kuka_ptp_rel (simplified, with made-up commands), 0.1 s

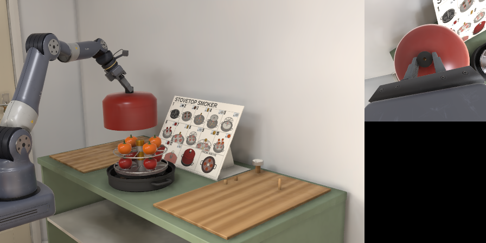R joints -26 38 50 -24 65 -134, 673 205 308, 57 -14 -81, -26 -97 -2, 37. Torso joints 512. Base. Camera -421 -1455 562, 63 75 -20, 76 -65 -3

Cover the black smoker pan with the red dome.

PTP_REL {A1 0.81, A2 -3.91, A3 4.53, A4 -0.38, A5 -0.45, A6 1.20}
GRIP(24.3)
